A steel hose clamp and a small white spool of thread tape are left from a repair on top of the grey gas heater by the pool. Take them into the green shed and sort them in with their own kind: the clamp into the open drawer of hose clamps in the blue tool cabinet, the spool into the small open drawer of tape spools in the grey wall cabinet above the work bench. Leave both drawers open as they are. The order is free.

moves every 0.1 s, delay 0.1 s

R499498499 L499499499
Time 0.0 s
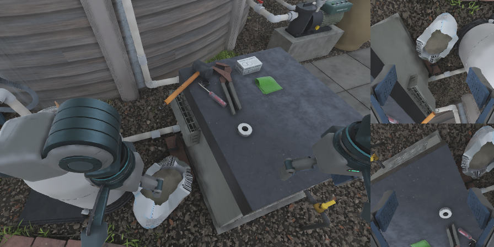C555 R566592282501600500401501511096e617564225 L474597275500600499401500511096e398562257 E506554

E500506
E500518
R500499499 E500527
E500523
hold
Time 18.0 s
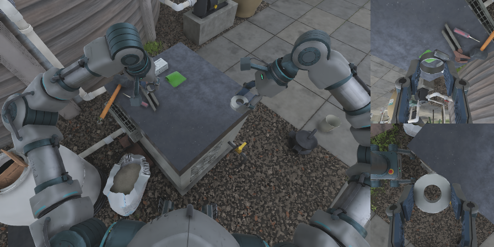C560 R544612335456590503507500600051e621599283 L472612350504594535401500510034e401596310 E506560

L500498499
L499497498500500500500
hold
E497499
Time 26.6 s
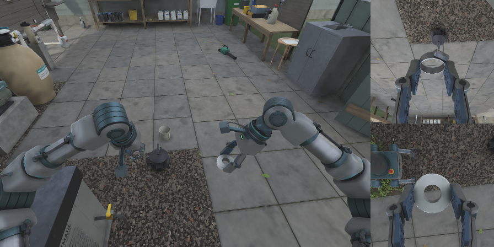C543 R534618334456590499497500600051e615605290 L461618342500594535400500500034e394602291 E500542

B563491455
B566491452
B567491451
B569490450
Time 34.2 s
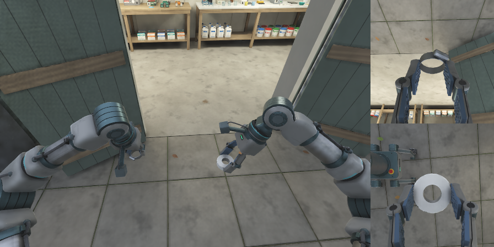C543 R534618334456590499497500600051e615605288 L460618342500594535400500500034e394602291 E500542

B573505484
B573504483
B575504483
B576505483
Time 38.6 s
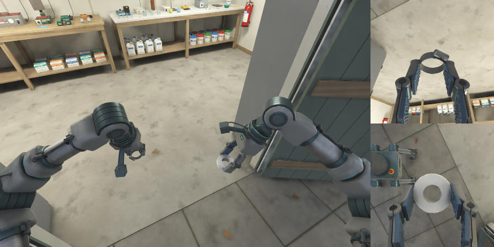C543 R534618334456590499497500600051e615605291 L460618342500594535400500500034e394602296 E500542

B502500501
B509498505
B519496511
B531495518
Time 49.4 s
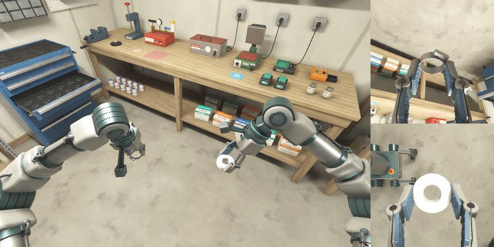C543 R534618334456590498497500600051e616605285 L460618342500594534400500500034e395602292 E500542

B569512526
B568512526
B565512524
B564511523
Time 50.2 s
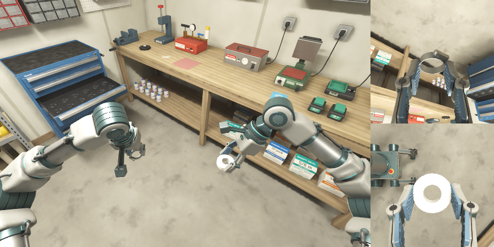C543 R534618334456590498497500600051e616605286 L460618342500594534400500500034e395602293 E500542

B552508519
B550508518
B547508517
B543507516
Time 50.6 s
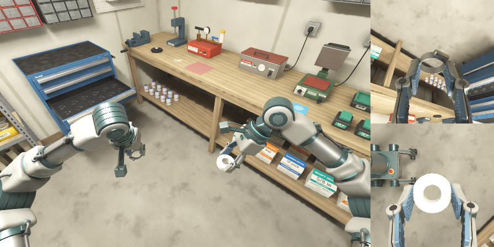C543 R534618334456590499497500600051e616605287 L460618342500594535400500500034e395602293 E500542

B540507515
B538506514
B534505513
B531505512
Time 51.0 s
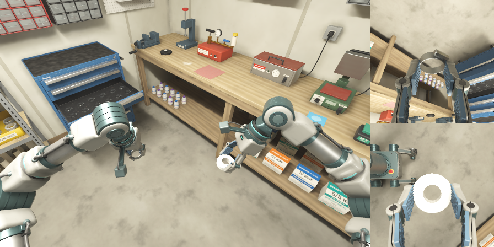C543 R534618334456590499497500600051e616605288 L460618342500594535400500500034e395602294 E500542

B527505510
B524504509
B520503507
B516502506
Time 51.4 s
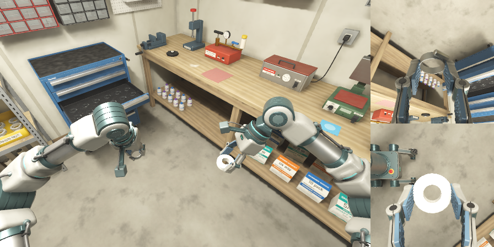C543 R534618334456590499497500600051e616605289 L460618342500594534400500500034e395602294 E500542

B513502505
B509501504
B506501502
hold
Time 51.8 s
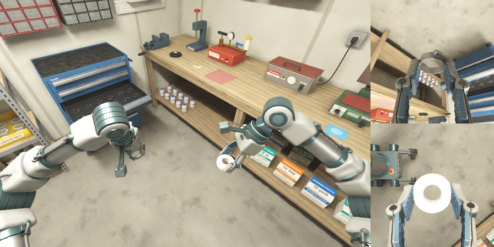C543 R534618334456590498497500600051e616605290 L460618342500594534400500500034e395602295 E500542

hold
hold
E500497
E500482
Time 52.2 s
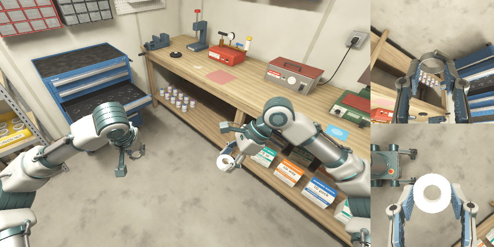C543 R534618334456590499497500600051e615605291 L460618342500594535400500500034e394602295 E500542

E500461
E500449
E500457
hold
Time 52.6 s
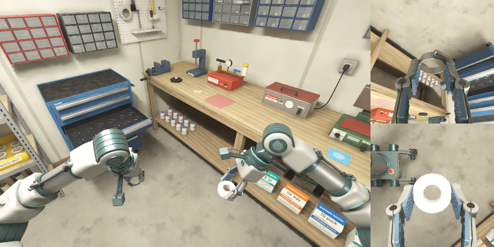C534 R534621333456590499497500600051e615608289 L460621341500594535400500500034e394605294 E500534

hold
hold
hold
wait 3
B502499501
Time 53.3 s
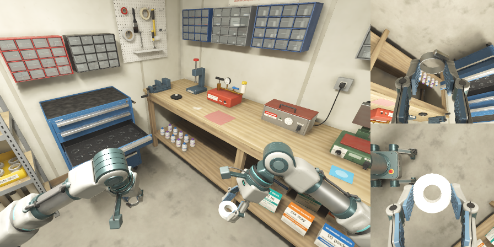C531 R534623332456590499497500600051e615610289 L460622341500594535400500500034e394607294 E500530

B505498502
B509496503
B513494505
B517492507
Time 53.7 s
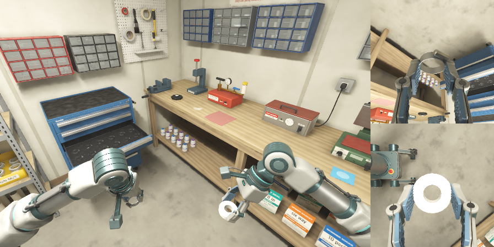C530 R534623333456590499497500600051e616610289 L461622341500594535400500500034e395607294 E500530

B521490508
B525489510
B529487511
B533485513
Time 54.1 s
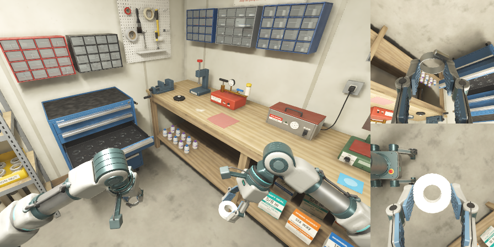C531 R534623333456590499497500600051e616610289 L461622341500594535400500500034e395607294 E500530

B537484514
B540482516
B543481517
B547479518
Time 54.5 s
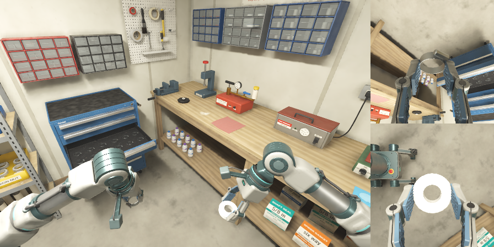C531 R534623333456590499497500600051e616610289 L460623341500594535400500500034e395607294 E500530

B551478519
B553477521
B554476522
B557475522
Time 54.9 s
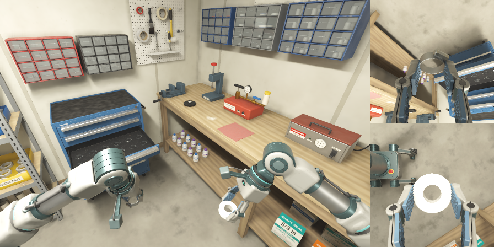C531 R534623333456590499497500600051e615610289 L460623341500594535400500500034e395607294 E500530

B560473523
B562473524
B564472525
B567471526
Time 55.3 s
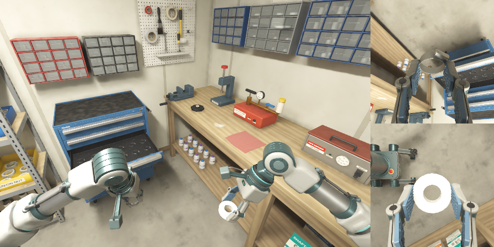C531 R534623332456590499497500600051e615610289 L460623341500594535400500500034e394607294 E500530

B567471526
B568470527
B569470527
B569470527
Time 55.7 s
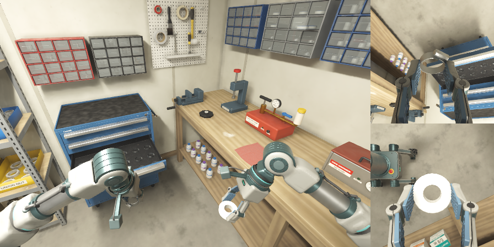C531 R534623332456590499497500600051e615610289 L460622341500594535400500500034e394607294 E500530

B569470527
B570470527
B570470527
B569470527
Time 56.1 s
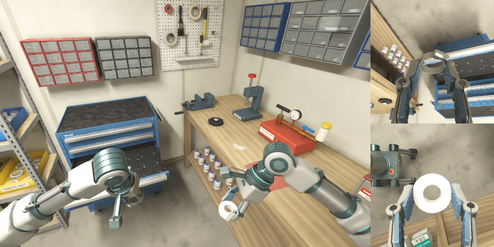C531 R534623332456590499497500600051e615610289 L460622341500594535400500500034e394607294 E500530

B568470526
B568470526
B567471526
B564472526
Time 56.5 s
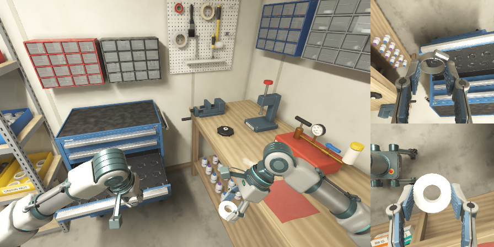C531 R534623332456590499497500600051e615610289 L460622341500594535400500500034e394607294 E500530

B563473525
B561473524
B559474523
B557475522
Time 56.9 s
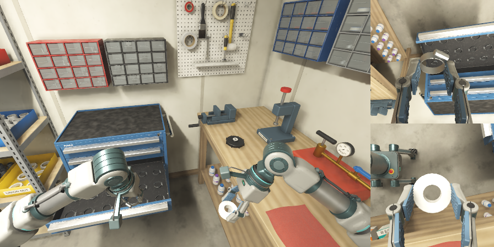C531 R534623332456590499497500600051e615610289 L460622340500594535400500500034e394607294 E500530

B555476521
B551477520
B548479519
B545481517
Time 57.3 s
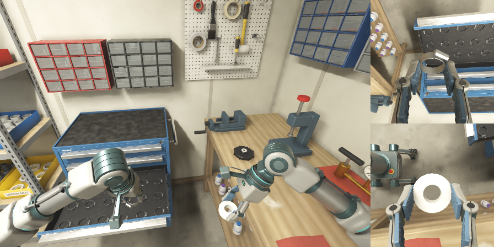C531 R534623332456590499497500600051e615610288 L460623340500594534400500500034e394607293 E500530

B542482516
B538483515
B535484514
B531486512
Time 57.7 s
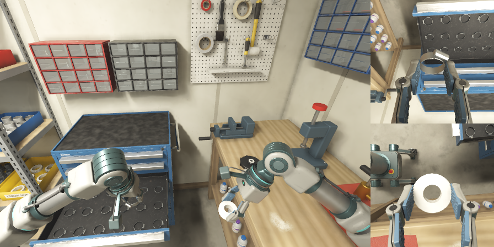C531 R534623332456590499497500600051e615610288 L460622340500594535400500500034e394607293 E500530

B527487511
B523489509
B519491507
B515494506
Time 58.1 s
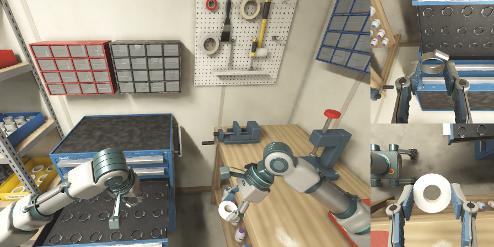C531 R534623332456590499497500600051e615610288 L460622340500594534400500500034e394607293 E500530

B511495505
B507497503
hold
hold
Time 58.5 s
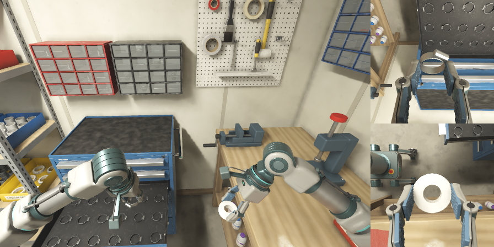C531 R534623332456590499497500600051e615610288 L460622340500594534400500500034e394607293 E500530

hold
L493509504499500500500e495499496
L488522510498500500500e489497491
L482533515497500500500e486503490
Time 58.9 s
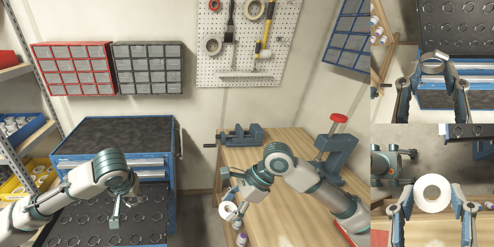C531 R534623332456590499497500600051e615610289 L459624341500594534400500500034e393606293 E500530

L478538517497500499500
L476542518496500499500
L477542519497500500500
L478542519497500501500
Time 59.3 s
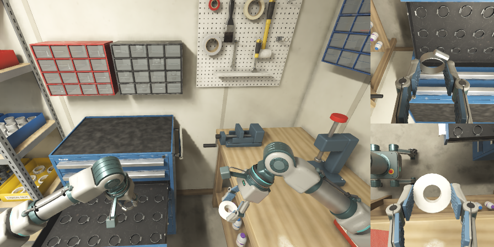C531 R534623332456590499497500600051e615610289 L451640349501596529400501500034e388611290 E500530

L478542518497500500500
L478540518497499500500
L478541518497499500500
L478541518496500500500
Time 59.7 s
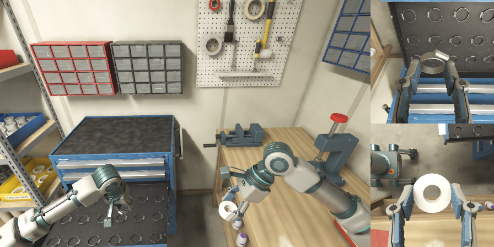C531 R534623332456590499497500600051e615610289 L442659357500597523400500500034e385620289 E500530

L478541518496500500500
L478542519497500501500
L479541519497500501500
L480542518497500500500
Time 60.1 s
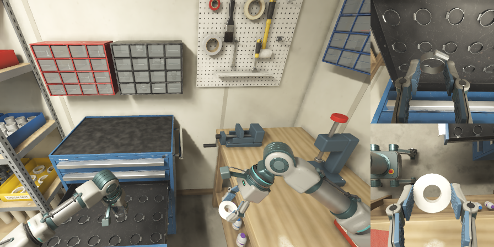C531 R534623332456590499497500600051e615610289 L432678366500599517400500500034e387628290 E500530

L482542517497500500500
L486544515e516516510
L492545512
L497538508
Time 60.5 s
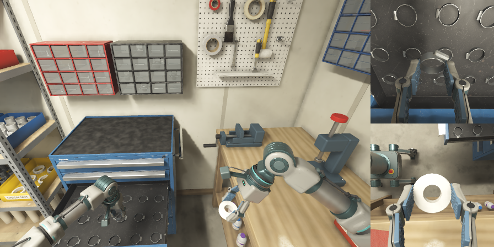C531 R534623332456590499497500600051e616610289 L424698374500599512400500500034e392636293 E500530

L500526504
L501512502
L501502500
hold
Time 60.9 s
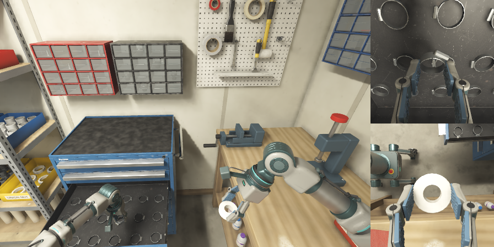C531 R534623332456590499497500600051e616610288 L423711376500599512400500500034e396642295 E500530

hold
L503506499
L505515500
L508523501
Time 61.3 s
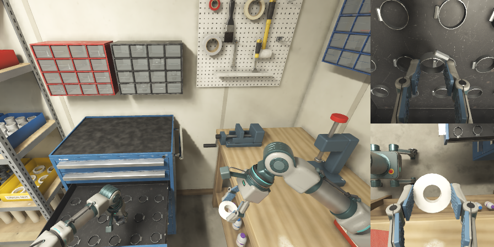C531 R534623332456590499497500600051e616610289 L424713377500599512400500500034e396642295 E500530

L509525501500500500500
L507525500
L505521499
L503517499500500500500
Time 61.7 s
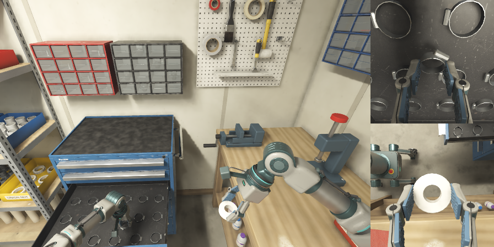C531 R534623332456590499497500600051e615610288 L427724377500599512400500499034e401648297 E500530

L501513499
L500509498
L501505499500500501516
L500501499
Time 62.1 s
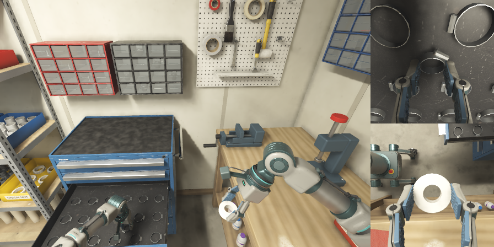C531 R534623332456590499497500600051e615610288 L427730377500599512400500499034e404652297 E500530

L500499498500500500500
hold
L500498499
hold
hold
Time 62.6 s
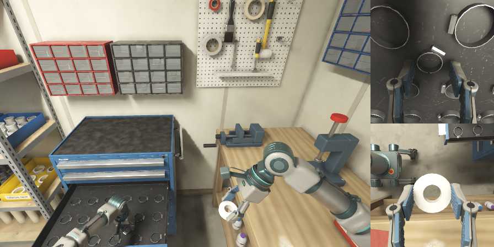C531 R534623332456590499497500600051e615610289 L427731377500599511400500499051e405652297 E500530

hold
L500487498
L500475498e494487501
L500463499e492481502
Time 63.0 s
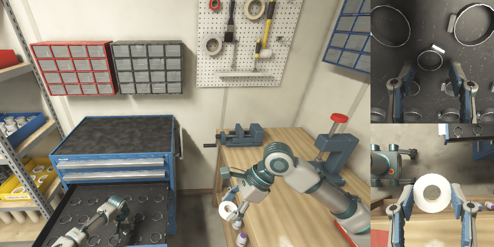C531 R534623332456590499497500600051e615610288 L427728377500599511400500499051e404651297 E500530

L501457498
L501454499
L500456499
L500463498
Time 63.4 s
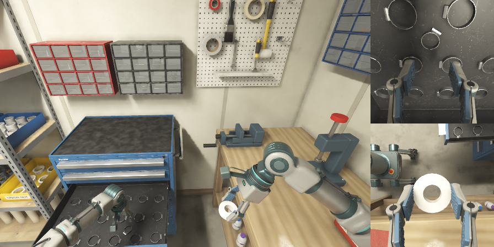C531 R534622332456590499497500600051e615610289 L427710377500599512400500499051e399643297 E500530

L500473498
L500486499
hold
L501498499
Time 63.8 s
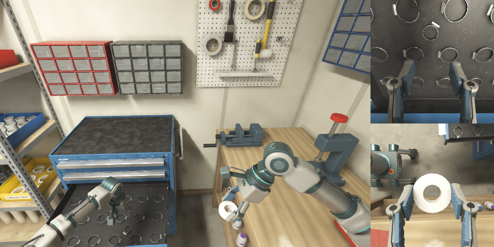C531 R534623332456590499497500600051e615610289 L427701377500599512400500499051e397638296 E500530

hold
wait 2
R500497499 L500498499
R500494498e497499502 L500494499e504499501
R500489498e496497503 L500488499e505498500
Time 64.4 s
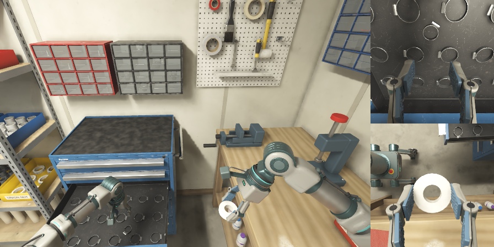C531 R534622332456590499497500600051e615610289 L427701377500599511400500500051e397638297 E500530

R500485498e496493503 L500484498e507495499
R500481498e496488502 L500481498e508491499
R501478498e495485501 L500477498501500500500e508488500
R501475499501500500500e495483502 L500475498e508486500
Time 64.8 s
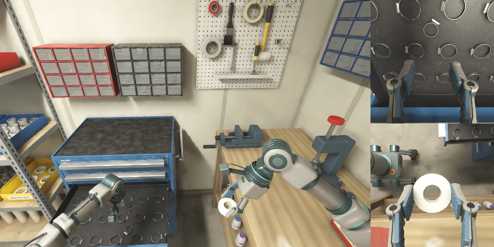C531 R534622335456590499497500600051e614611292 L427700380500599512400500500051e398641299 E500530

R500471499e494480502 L501471499e509483501
R500472499e494479502 L501472499e509482501
R500477499e496480501 L500476498e509482501
R500478499e496480501 L500477499e508482501
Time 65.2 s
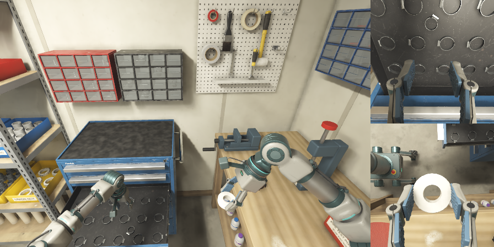C531 R534620339456590499497499600051e613613297 L428699385500599512400500500051e400643302 E500530

R500476499e496480501 L500477499e508481502
R501477499e496481502 L500477498e508482502
R501477499e496481501 L500477498e508481502
R500476498e496480502 L501477498500500500500e508481502
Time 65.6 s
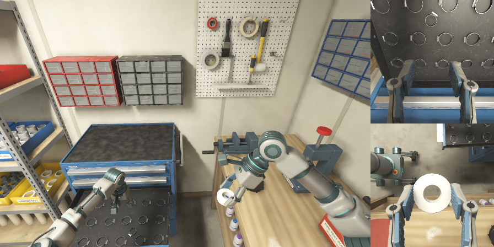C531 R534621343456590499497499600051e612614300 L427699388500599512400500499051e401645305 E500530

R500476498e496480502 L501476499e508480502
R500477499e496480502 L500476499e507480502
R500477499e496479502 L500476498e507481502
R500476499e496479502 L500476498e507481502
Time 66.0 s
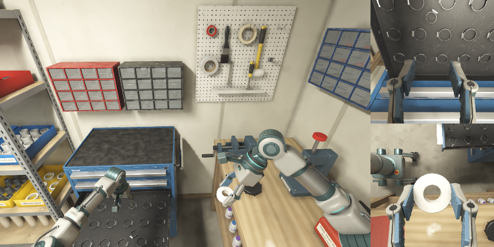C531 R534621345456590499497500600051e611615302 L427699390500599512400500499051e403646307 E500530

R500477499e496480502 L500477498e507480502
R500477499e497480502 L501477499500500500500e507480503
R501479498e497482502 L501479499e507482503
R501479498e496483502 L500480498e507484502
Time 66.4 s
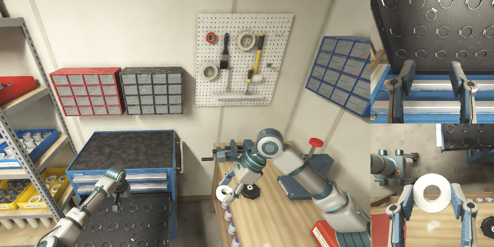C531 R534621346456590499497499600051e611615303 L427699391500599512400500499051e404647308 E500530

R500478499e496482503 L500477498e506482502
R500476499500500500500e496480503 L500476498e507481502
R500476498e496480503 L500476498e507481502
R500477498e497481503 L500477498e507480503
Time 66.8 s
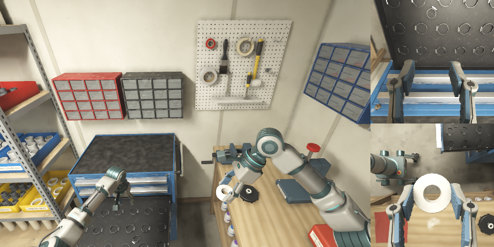C531 R534621347456590499497500600051e610616304 L427699392500599512400500500051e405649308 E500530

R500478499e496481503 L501476499e507480503
R500478499e496482503 L501478499e508482503
R500481498e497484502 L501481498e508484502
R500485498e498487502 L500485498e508487502
